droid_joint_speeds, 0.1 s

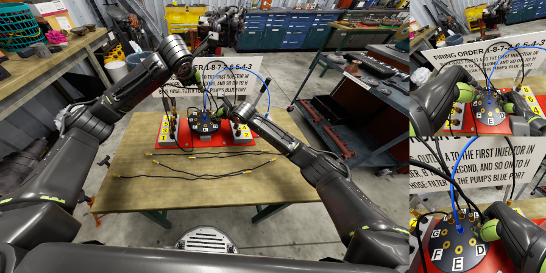R joints 56 23 -59 86 32 -56 86, 628 -12 109, 16 61 -78, 96 -27 -1, 0, tips 21 41 122, 16 56 125, 7 44 68, -9 40 60, -21 40 54. L joints 78 22 -57 95 40 -93 89, 600 51 283, 22 -37 -90, -91 -41 -5, 0, tips 15 -39 125, 16 -54 126, 6 -45 62, -10 -43 56, -22 -42 51. Torso joints 455. Base. Head 3 49. Camera 103 5 570, 65 4 -76, 6 -100 0

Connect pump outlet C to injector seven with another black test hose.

[0.00, 0.00, 0.00, 0.00, 0.00, 0.00, 0.00, 0.88, -0.021, -0.037, 0.007, -0.005, 0.022, 0.002, 0.000, -0.004, 0.014, 0.000, 0.000, 0.011, 0.000, 0.000, 0.000, 0.00, 0.00, 0.00, 0.00, 0.00, 0.00, 0.00, 1.00, 0.000, 0.000, 0.000, 0.000, 0.000, 0.000, 0.000, 0.000, 0.000, 0.000, 0.000, 0.000, 0.000, 0.000, 0.000, 0.000, 0.000, 0.000, 0.00, 0.00, 0.00]
